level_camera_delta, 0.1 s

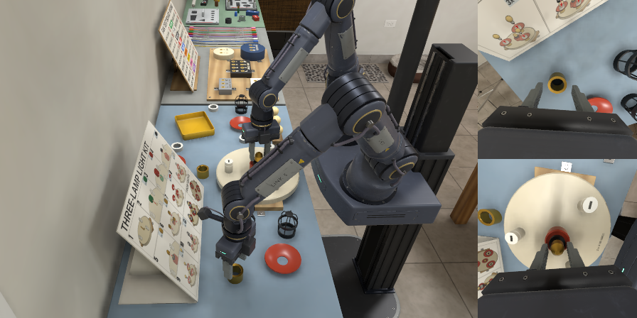R 83 749 988, 0 100 0, 97 0 25, 37. L 10 800 598, 0 100 0, 52 0 86, 58. Base. Camera 854, 1 61 79, 100 -2 0

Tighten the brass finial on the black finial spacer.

R501501499500446500500 L500500500 B500500500
